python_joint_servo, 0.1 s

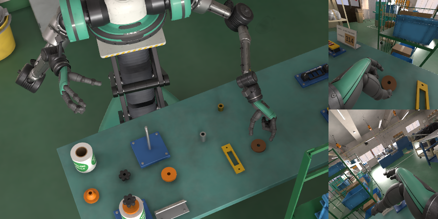R joints 31 45 8 139 -135 66 -87, 495 -193 427, 58 77 -27, 82 -54 21, 96, tips 15 -12 123, 21 106 124, 4 106 125, -13 107 122, -28 104 102. L joints 9 55 -8 104 21 -50 99, 578 397 47, 55 -37 -75, -55 -83 0, 42, tips 15 -8 124, 15 -86 126, 6 -44 74, -10 -40 66, -22 -39 60. Torso joints 237. Base. Camera 1569 -99 1813, -56 8 -82, 23 97 -7
right.servo_j([0.548, 0.783, 0.140, 2.429, -2.358, 1.157, -1.522])
right.gripper.move(0.096)
right.move_thumb(0.015, -0.012, 0.123)
right.move_index(0.021, 0.106, 0.124)
right.move_middle(0.004, 0.106, 0.125)
right.move_ring(-0.013, 0.107, 0.122)
right.move_little(-0.028, 0.104, 0.102)
left.servo_j([0.158, 0.956, -0.144, 1.823, 0.366, -0.868, 1.732])
left.gripper.move(0.042)
left.move_thumb(0.015, -0.008, 0.124)
left.move_index(0.015, -0.086, 0.126)
left.move_middle(0.006, -0.044, 0.074)
left.move_ring(-0.010, -0.040, 0.066)
left.move_little(-0.022, -0.039, 0.060)
torso.move(0.237)
base.move(0.000, 0.000, 0.000)

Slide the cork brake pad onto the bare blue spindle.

right.servo_j([0.548, 0.783, 0.141, 2.429, -2.357, 1.157, -1.522])
left.servo_j([0.209, 0.892, -0.196, 1.767, 0.311, -0.855, 1.725])
left.move_thumb(0.015, -0.008, 0.125)
left.move_little(-0.021, -0.039, 0.060)
